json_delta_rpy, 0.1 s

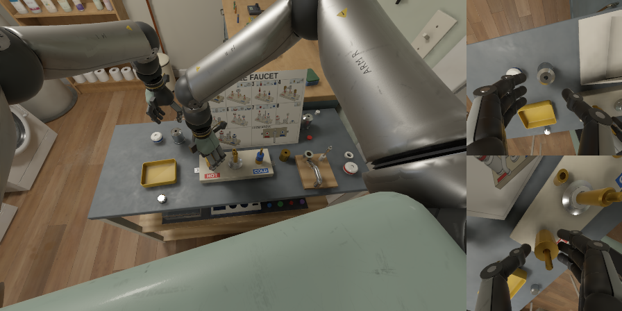R 483 -30 83, -6 -3 -100, -84 -54 6, 43, tips 0 -31 145, 23 29 146, 0 30 147, -23 29 146. L 672 83 142, 1 0 -100, -44 -90 0, 58, tips 0 39 145, 23 -37 146, 0 -37 147, -23 -37 146. Base. Head -16 58. Camera 122 -18 670, 51 -15 -85, -27 -96 0

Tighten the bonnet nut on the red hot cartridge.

{"right": {"position": {"x": 0.5, "y": 0.3, "z": 0.6}, "rotation": {"roll": 0.1, "pitch": 0.0, "yaw": 12.9}}, "left": {"position": {"x": 0.2, "y": -0.4, "z": -0.1}}}
